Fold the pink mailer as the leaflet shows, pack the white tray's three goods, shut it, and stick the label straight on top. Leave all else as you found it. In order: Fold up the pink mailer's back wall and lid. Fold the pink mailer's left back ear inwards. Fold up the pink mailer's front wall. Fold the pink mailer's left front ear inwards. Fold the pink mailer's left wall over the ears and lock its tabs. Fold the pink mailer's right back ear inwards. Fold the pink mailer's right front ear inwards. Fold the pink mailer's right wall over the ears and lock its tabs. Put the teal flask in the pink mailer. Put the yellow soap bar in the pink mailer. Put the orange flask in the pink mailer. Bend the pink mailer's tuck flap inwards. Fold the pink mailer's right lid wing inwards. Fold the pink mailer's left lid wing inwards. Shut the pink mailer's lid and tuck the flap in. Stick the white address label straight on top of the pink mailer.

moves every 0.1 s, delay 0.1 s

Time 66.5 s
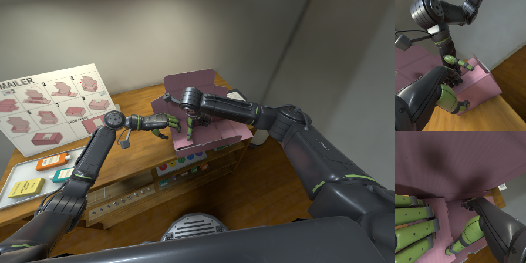C552 R498621347489597478542525587096t516481620i521612621m504613621r487613618l472611598e567575315 L474621341540591512413542474050t515486624i521421625m504421625r487420621l472418609e407609265 E493552

R522475504502496500500t499512505i500482504m500489504r500489504l500490506 L506506496495500514500
R529477503503491499500t500509504i500486502m500491503l500490506 L506509494495501515500m500500501
R535479501506483498500t500505502i500490500m500490501r500489501l500490505 L507511492495503516500
R538482498509477498500t500506500i500487500m500488500r500487500l500488504 L505512491496504515500t500497500i500501500r500505500l500505500
R534487497509477498500t500505500i500487500m500488500r500488500l500488503e545488483 L503513493497505512500t501492499i500504500m500502499
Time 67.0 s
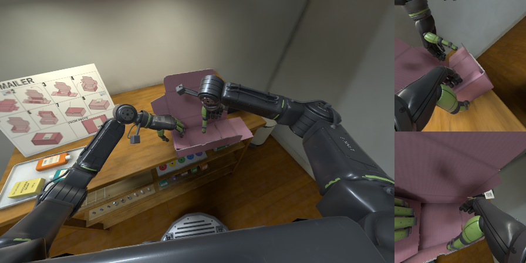C552 R512610349495599484526517595085t515493624i521591625m504596625r488597622l472594608e580570313 L476625338517598505405518474051t515486624i521420625m504419626r487420622l472418609e407605271 E493552

R525491497507482498500t500509500i500487500m500488500r500488500l500488500 L501513494498505509500
R511495498t500512500i500495500m500488500r500488500 L500511496498505506500t500494500i500505500m500502500r500502500l500502500
R502498499t500512500i500495500m500488500r500488500l500496498 L498508497499504503500t500496500i500505500m500502500r500502500l500502500
Rt500511500i500497500m500495500r500495500l500499499 Lt500496500m500503500r500503500l500503500
R499499499500500500500t500511500m500496500r500496500l500499500 L499500499500501500500t500496499i500504500m500504500r500504500l500503500
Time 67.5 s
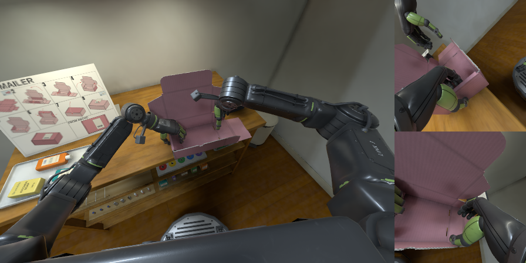C552 R521607349499600491506509599053t515509624i521576625m504577625r488577622l473578609e594566307 L475631336506600501402506481038t516477624i520424625m504422625r487426622l472424609e408603275 E493552

Rt500503500i500498500 L499498499500501499500i500504500l500503500
R500499499t501511499i500493499m500494499 L499497499501502498500t500496500i500505500m500503500r500503500l500503500
Rt500502500i500499500m500499500 L499497499501502498500t500495499i500506499
Rt500512498i500496499m500497499 L499496500500502498500t500493499i500506499m500502500r500502500l500502500
Rt499499500i500504500m500502500 L498496500500502498500t500491498i500507499m500503500r500502500l500502500
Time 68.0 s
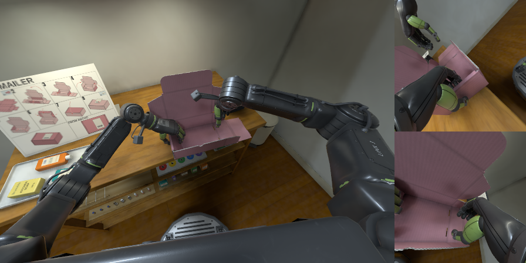C552 R521607349499600491505509599036t515521624i521571625m504573625r488575622l473577609e594566307 L475630336508600501402508484033t516475624i520427625m504427625r488431621l472429609e408603274 E493552

L498496499501501498500t500490498i500507499
Ri500504501 L499497499501501498500t500490498i500508499m500503500l500502500
Ri500501501 L499497499500502498500t500490497i500509498m500503499r500502500
L499497499500502498500t500490497i500510498m500503499l500502500
L499497499501501498500t501490498i500510498m500503499r500502500l500502500
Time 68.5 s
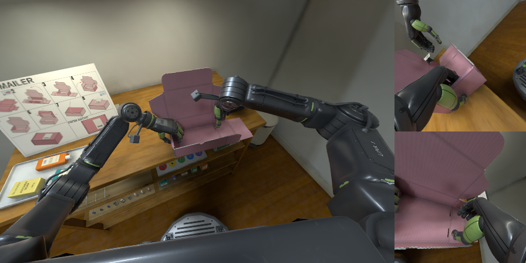C552 R521607349499600491505509599040t514520624i521575625m504574625r488575622l473577609e594566307 L474629336512599501402512487022t516468622i521431625m504431624r488433621l472431609e408603274 E493552

L499497499500501498500t501491498i500509498m500503500
L499498499500501499500t501490498i500510498r500501500
Lt501488497i500512498m500503500r500502500l501502500
L500499499t501486496i500512497m500504499r500502500
Lt502484495i499514496m500505499r500503500l500503500
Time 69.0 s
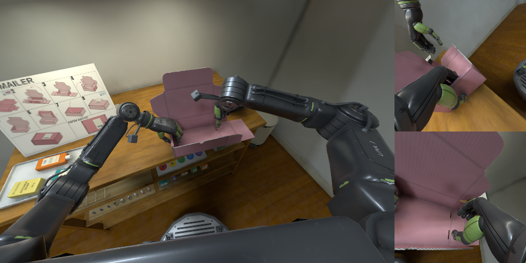C552 R521607349499600491505509599040t514519624i521574626m504574625r488575622l473577609e594566307 L474628336514599502402514488018t516466623i521433626m504434624r488436621l472434609e407603274 E493552

Lt502483494i499515495r500503500l500503500
Lt502482493i499516495m500505498
Lt502480493m500505498r500503499
Lt502479492i500516495m500505498r500504499
hold
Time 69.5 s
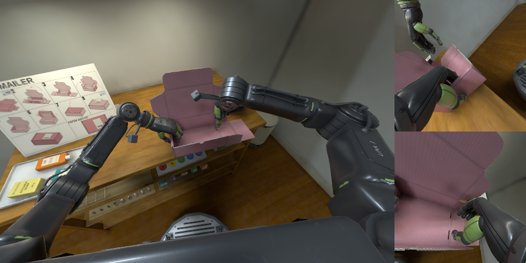C552 R521607349499600491505509599040t514519624i521574626m504574625r488575622l473577609e594566307 L474628336514599502402514488016t515466623i521434625m504436624r487438622l473437609e407603274 E493552

Lt503477491i500518495m501506498l500501500
hold
Lt503475490i499518494m500507498r501503499
Lt503474489i498519493m500507498r501503499l500501500
hold
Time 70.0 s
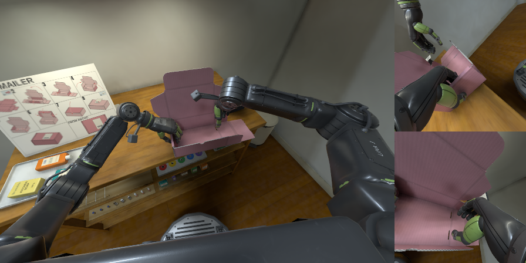C552 R521607349499600491505509599040t514519624i521574626m504574625r488575622l473577609e594566307 L474628336514599502402514488012t516464623i522436625m504438624r488440621l472438609e407603274 E493552

hold
Lt504475489i500519494m500507498r500503499l500502500
hold
hold
Lt504474488i499518493m500507498l500502500
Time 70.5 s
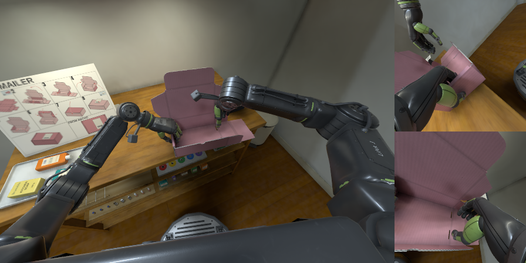C552 R521607349499600491505509599040t514519624i521574626m504574625r488575622l473577609e594566307 L474628336514599502402514488006t515461623i522440625m504441624r488442621l472441609e407603274 E493552

hold
R492498500502494500500 L494499497
R481498502504486500500 L485499493500501500500i498518493l500501500
R474498504505482500500 L474500489t504476489m501507497r500502500
R472498507506481500500 L466501486500502500500
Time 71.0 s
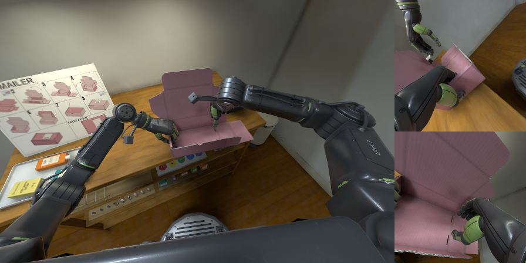C552 R515607350500600495492505600040t514519624i521574626m504574625r488575622l473577609e593566308 L470628335514599502402514489004t515460622i522440625m504442624r488443620l472443609e405603272 E493552

R480499512504485501500 L461501485500502500500
R492501516502493501500 L459501484500502500500
R503505521501498501500 L459501484500502500500
R511510524 L462501485500502500500
R516512523e505500497 L468501487t504475488i498519492r500502499l500501500
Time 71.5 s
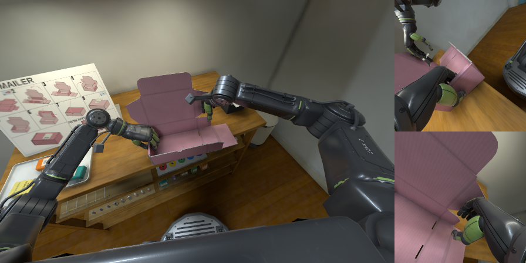C552 R510609359500600500475500597040t514519624i521574626m504574625r488575622l473577609e590567310 L449630327514599502401514492003t516460623i522440625m504442624r488444621l472443609e394601261 E493552

R516511520 L475501490499501500500
R511506513 L485501493
R505503504 L494503497
L499505499500501501500
L501507499
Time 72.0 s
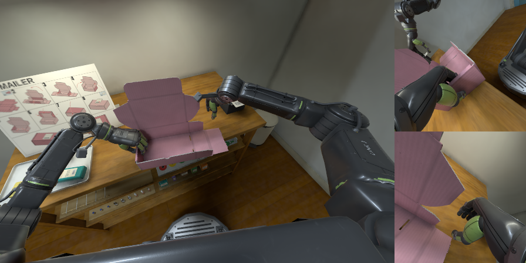C552 R515613366500600500475500597040t514519624i521574626m504574625r488575622l473577609e592568308 L439632323514599501401514494003t516460623i523441625m505442624r488444620l472444609e388599255 E493552

L501508499
L501512499
L501514499
L501515499t503474487i497517493m500506498
L501515499
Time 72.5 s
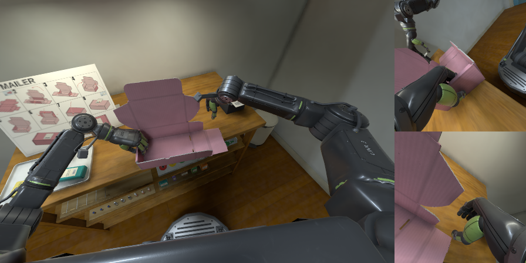C552 R515613367500600500475500597040t514519624i521574626m504574625r488575622l473577609e591568309 L439632325514599502401514494003t516459622i523440625m504442624r488444620l472444609e388599256 E493552

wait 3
L502514499
R500499502
hold
R500500502
hold
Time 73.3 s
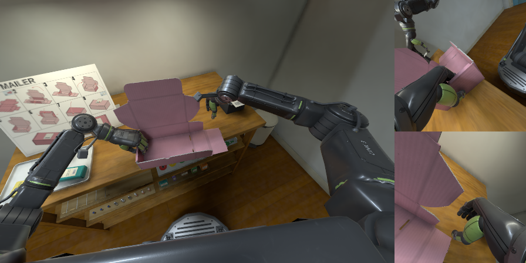C552 R515613367500600500475500597040t514519624i521574626m504574625r488575622l473577609e591568309 L439633324514599502401514495002t516458622i520440625m504441624r488443621l472444609e389599256 E493552

hold
R503496486
R505492470500502500500
R507490459
R505490454500502500500t501495501i500505500m500505501r500505500l500505500
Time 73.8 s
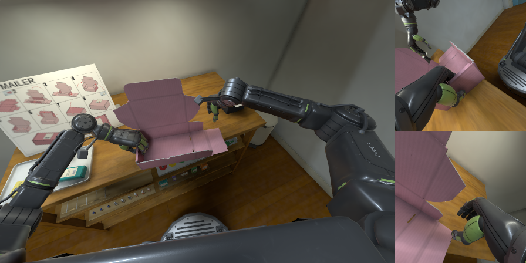C552 R517610356499600501477499597040t514519624i521574626m504574625r488575622l473577609e596568307 L439633324514599502401514495002t516458622i520440625m504441624r488443621l472444609e389599256 E493552

R499493457
R490497462501500500500t500496500e498500501
R474499466504498500500e483504510
R457500466507497501500e465510518
R446501466508496502500e450515521
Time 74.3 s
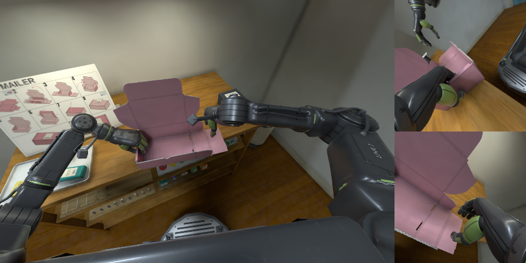C552 R507608335498600507476492597050t515514624i521579626m504579626r488580622l472582609e591570309 L438633325514599502401514495002t516458622i520440625m504441624r488443621l472444609e388599256 E493552

R443501467510496503500e443515520
R446502466512495506500e445517513
R451503465513495509500e450520506
R455504465514495513500e454522500
R455505467514495514500e455522496
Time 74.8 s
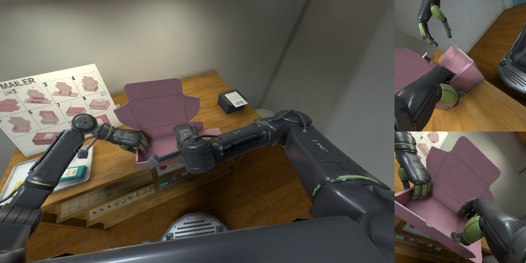C552 R479609317483594529471467590050t515514624i521579626m504579626r488580622l472582609e563580315 L439633325514599502401514495002t516458622i520439625m504441624r488443621l472443609e389599256 E493552

R452505472511496512500e451519493
R449507480507497508500e448515490
R449510486
R453513489e458522481
R465516493500500500500e472527477
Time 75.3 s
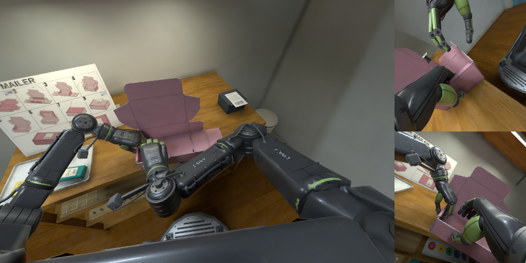C552 R454613307471588538472454584050t515514624i521579626m504579626r488580622l472582609e542587311 L439633325514599502401514495002t516458622i520439625m504441624r488443621l472443609e389599256 E493552

R479517496e487524480
R491511500e496514488
hold
hold
R501500501
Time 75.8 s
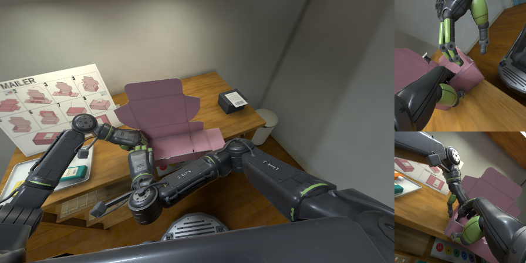C552 R445618305471587539472453584050t515514624i521579626m504579626r488580622l472582609e534597303 L439633325514599502401514495002t516458622i520439625m504441624r488443621l472443609e389599256 E493552

hold
R500502500
R499505499500501500500e499509493
R500507499e500513491
R501508501e503512492
R501510502e504510492
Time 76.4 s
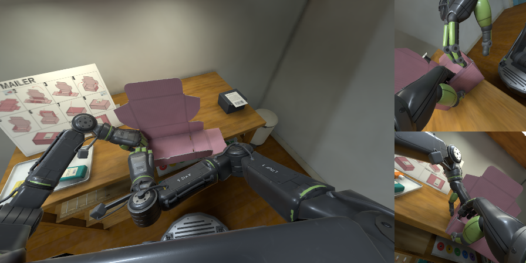C552 R445620304471587539473453584050t515514624i521579626m504579626r488580622l472582609e534601300 L439632325514599502401514495002t516458621i520439625m504441624r488443621l472443609e389599256 E493552

R501511501e504510492
R501513502e504511492
R501514503e505511492
R501513504i500493500e504509492
Ri499490500e504508493
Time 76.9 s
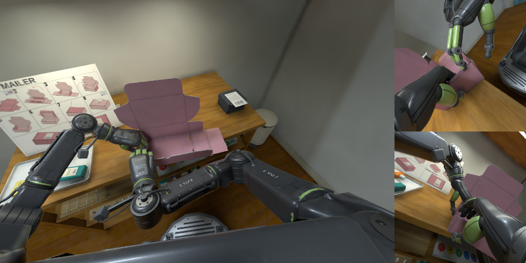C551 R444622304469586541474451583054t515514624i522587625m504579626r488580622l472582609e535605297 L439633325514599502401514495002t516458621i520439625m504441624r488443621l472443609e389599257 E493552

Ri499487500
Ri498485500
Ri498484499
Ri497483499
R503508503i497482499
R503503502i497481499e501503497
R504497502i497480498e500505495
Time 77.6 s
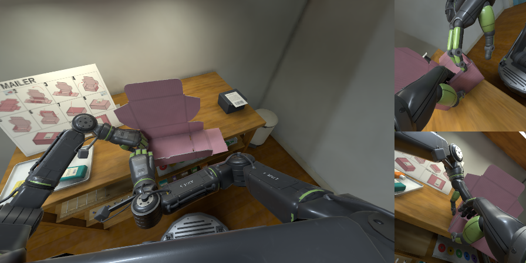C552 R444623304469586541473451583053t515514624i522586625m504579626r488580622l472582609e536607295 L439633325514599502401514495002t516458621i520439625m504441624r488443621l472443609e389599257 E493552

R505487502i497480498e499505494
R510478502i497483498
R526473506
R544474511499500500500i501509501
R554482514498500499500i502513502e545495514
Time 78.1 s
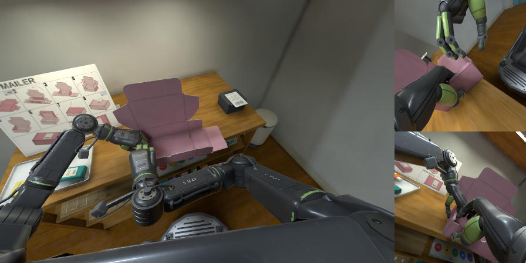C552 R450614305471587539473453584043t515514624i519565624m504579626r488580622l472582609e539607295 L439633325515599502401515495002t517457621i520438625m504441624r488443621l472444609e389600256 E493552

R555489517496501497500i502512501e547492513
R553493525492503492500e541488512
R549494532487505487500e533482513
R548495536485506485500e531477515
R547496537485505487500t500505500i500495500m500495499r500495500l500495500e533478512
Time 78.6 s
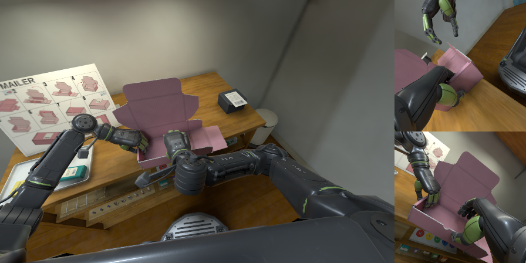C552 R480608318485595527472470591050t515514624i521579625m504579626r488580622l472582609e564599303 L439633325514599502401515495002t517457621i520438625m504441624r488443621l472444609e389600256 E493552

R552498538486505491500t501509499i500496500m500497499e542482503
R557499536488504495500t500504500i500496500m500496500e549484495
R558499535489504497500t501509499i500496500m500497500
R553499535491504498500t500499500i500501500m500501500
R536499536494503499500i500501500m499500500
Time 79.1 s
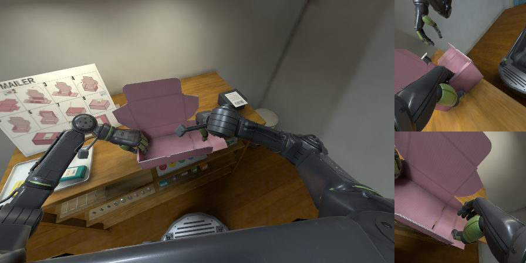C552 R507608334498600506476494597037t515522624i521574625m504574625r488575622l472577609e584592302 L439633324514599502401515495002t517457621i520438625m504441624r488443621l472444609e389599256 E493552

R519502537497501499500
R505505543m500499500
R498509547500499500500
R494510545500498500500
R494509537500498500500
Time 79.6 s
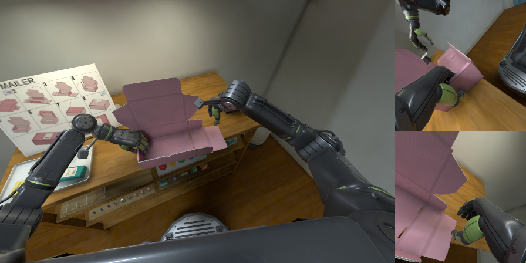C552 R517610358500600499477501597040t515520624i521575625m504574625r488575622l472577609e587588304 L439633324514599502401515495002t517457621i520438625m504441624r488443621l472444609e389599256 E493552

R496506522
R498502508
hold
hold
hold
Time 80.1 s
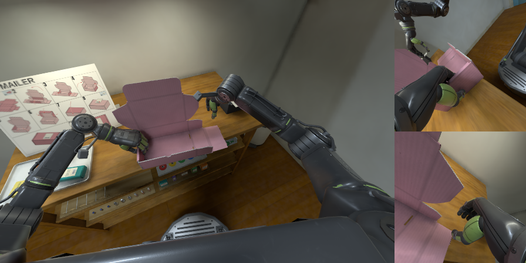C552 R515612366500600500476500597040t515520624i521575625m504574625r488575622l472577609e584587305 L439633324514599502401515495002t517457621i520438625m504441624r488443621l472444609e389599256 E493552

hold
R499501500
hold
hold
hold
R494503499499499505500
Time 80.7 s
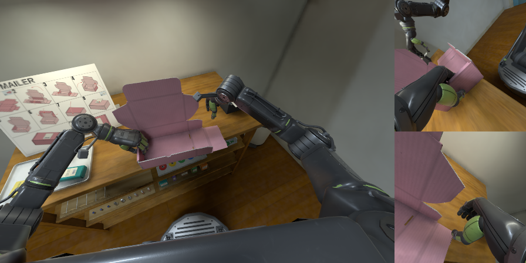C552 R515612366500600500476500597040t515520624i521575625m504574625r488575622l472577609e584587305 L439633324514599502401515495002t517457621i520438625m504441624r488443621l472444609e389599256 E493552

R488507497498499510500
R485512496497499513500e502510492
R484515496496499514500
R485518497497499512500
R487520496498499509500
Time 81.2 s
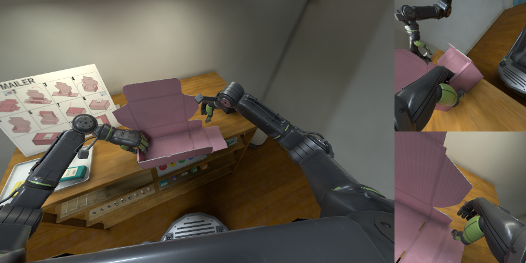C552 R508618364481598495474500597040t515520624i521575625m504574625r488575622l472577609e585592302 L439633324514599502401515495002t517457621i520438625m504441624r488443621l472444609e389600256 E493552

R491521494
R495520490
R497512481
R498503474
R497501471505502501500i500499500
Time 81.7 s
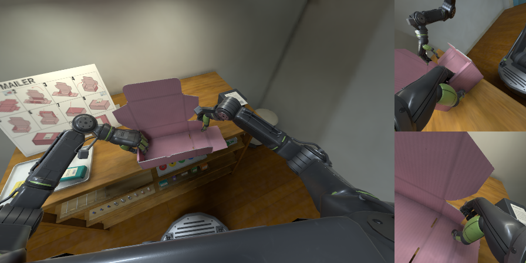C552 R504627356475597494474499596040t515520624i521576625m504574625r488575622l472577609e586599295 L439633324514599502401515495002t517457621i520438625m504441624r488443621l472444609e389600256 E493552

R493503471510503503500
R487504472513503504500
R482504476515504504500i500497500
R476504483516504502500
R473505489516503500500i500497500
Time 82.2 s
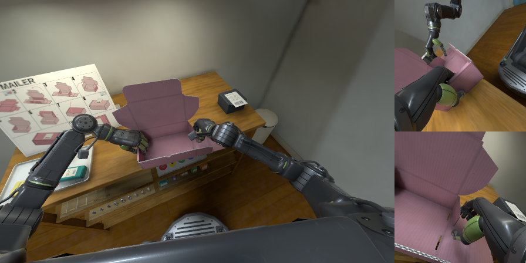C552 R498628344470594516481477595040t515520624i521575625m504574625r488575622l472577609e587607286 L439633324514599502401514495002t517457621i520438625m504441624r488443621l472444609e388600256 E493552

R472505496517503497500e474518492
R472505501519503496500e472516494
R475505507520503495500e473513495
R479505512519502494500
R484503514515501493500
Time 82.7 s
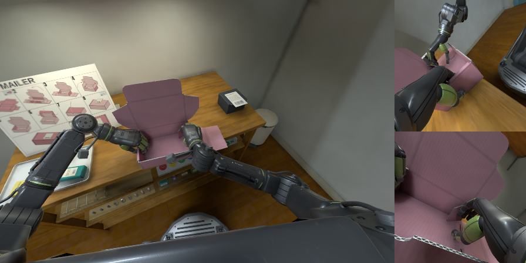C552 R484630345477585548483448584038t515520624i521572625m504574625r488575622l472577609e574617281 L439633325514599502401515495002t517457621i520438625m504441624r488443621l472444609e389599256 E493552

R490501511510500493500i501502500
R498495501501500495500i500502500
R504490489492500496500
R507484480485500496500
R508481476481500495500
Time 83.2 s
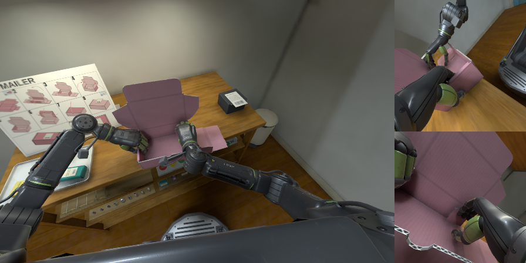C552 R482627343487586549478449583039t515520624i521574625m504574625r488575622l472577609e568617283 L439633325515599502401515495002t517457621i520438625m504441624r488443621l472444609e389599256 E493552

R511476475480500495500e492492514
R516474477481500494500
R524472480480500494500
R531473484480500494500
R538483493481500494500
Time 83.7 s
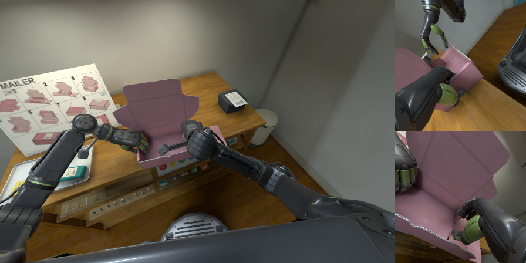C552 R491615331495598519475481595039t515520624i521574625m504574625r488575622l472577609e565614289 L439633325515599502401515495002t517457621i520438625m504441624r488443621l472444609e389600256 E493552

R543495501483500495500
R542503505485500496500
R535508505487500499500
R521517502490500506500
R508526498492500512500
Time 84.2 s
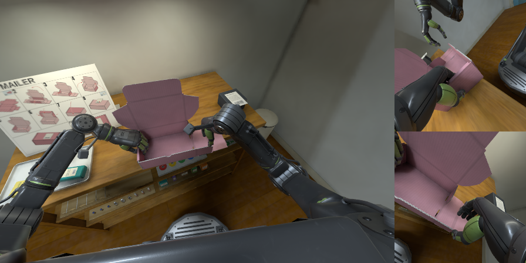C552 R511615330499600491474508596039t515520624i521574625m504574625r488575622l472577609e573611290 L439633325515599502401515495002t517457621i520438625m504441624r488443621l472444609e389599256 E493552

R500530496495500515500
R499528497498500515500e520513465
R500518498499500510500
hold
R499500501500501501500
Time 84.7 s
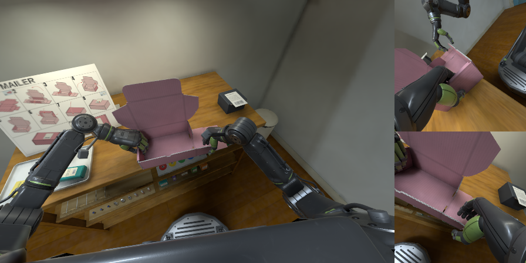C552 R511627328478596485471509595039t515520624i521574625m504574625r488575622l472577609e582617274 L439633325514599502401514495002t517457621i520438625m504441624r488443621l472444609e388599256 E493552

hold
hold
R500500505
R499500510
R494499518
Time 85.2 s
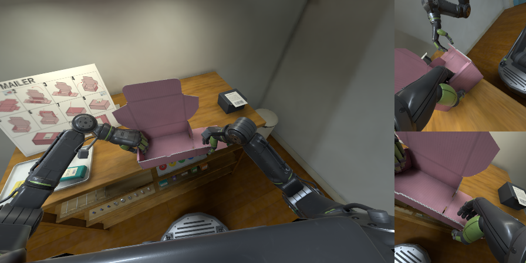C552 R510627330477596485472509596039t515520624i521574625m504574625r488575622l472577609e582617275 L439633325514599502401515495002t517457621i520438625m504441624r488443621l472444609e389599256 E493552

R489498524
R485498524
R481499522
R477499517
R474499512
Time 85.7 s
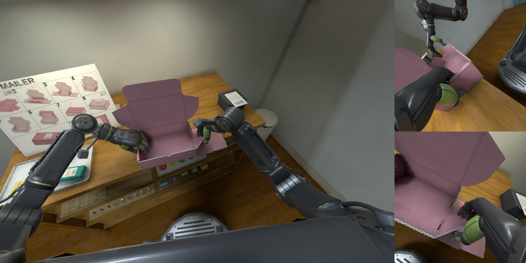C552 R502627341477596484472509595041t515518624i521574625m504574625r488575622l472577609e572615284 L439633325514599502401514495002t517457621i520438625m504441624r488443621l472444609e389599256 E493552

R473500503499500499500
R473501496497499497500
R473502491495498494500t501503501e480492516
R476503487493498492500e483486520
R482503483492499490500e486485520
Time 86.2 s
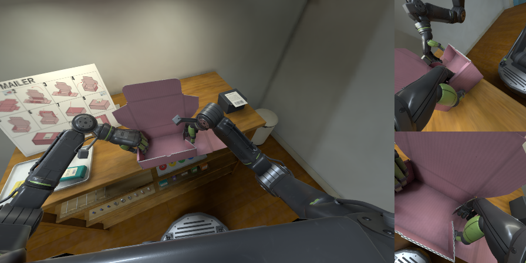C552 R488627338486596477470518594039t514520625i521574625m504574625r488575622l472577609e561612292 L439633324514599502401515495002t517457621i520438625m504441624r488443621l472444609e389599256 E493552

R487503480493499490500t502500500e489486517
R493502482494499491500e492489513
R497499486496498493500t502494500i500504500m500505500r500504500l500504500e495490510
R500488490501494496500t501492500i500505500r500505500l500505500e505485514
R503476491507488498500t501490500m500504500e511482516
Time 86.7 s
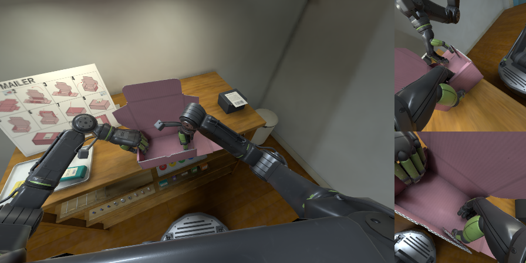C552 R485628330500595469471530591040t515521625i521576625m504577625r488577622l472579609e558607298 L439633324515599502401515495002t517457621i520438625m504441624r488443621l472444609e389600256 E493552

R506466491510482499500t500490499m500502500e514483513
R507464489511478501500t500486500i500503500m500503500r500503500l500503500e515485510
R509470489511476502500t500477499i500515500m500515500r500515500l500513498
R514482490509475503500t499483500i500517500m500517500r500516500l500515497
R526491493507473505500t499491500r500512500
